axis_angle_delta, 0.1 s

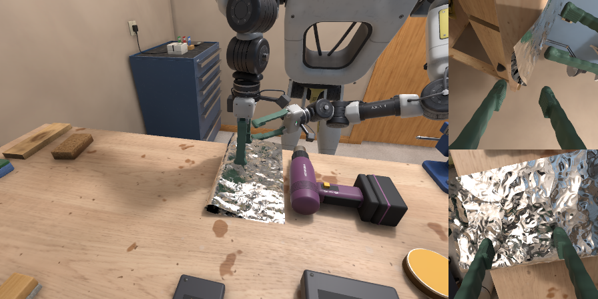R 548 -277 41, 0 0 -100, 100 0 0, 94. L 397 -253 19, 52 -84 -14, 26 0 97, 53. Camera 1065 -214 391, -81 -19 -56, -22 98 -1

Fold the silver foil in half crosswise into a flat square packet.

right position: 0.0 0.0 -1.6; rotation: 0.20 -0.15 0.97 1.2
left position: 0.0 0.0 0.0
